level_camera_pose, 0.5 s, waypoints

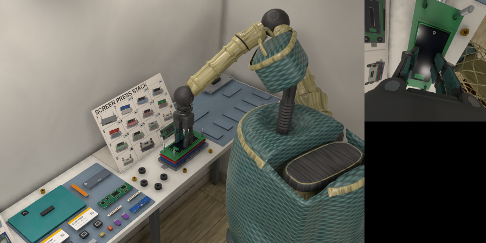R 18 1228 1532, 1 100 -1, 76 -1 -65, 40. Base. Camera 1306, 1 59 81, 100 -1 0
R504807633501600499576499435040 B500500500

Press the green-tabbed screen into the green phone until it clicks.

R504810633500600500576500435040
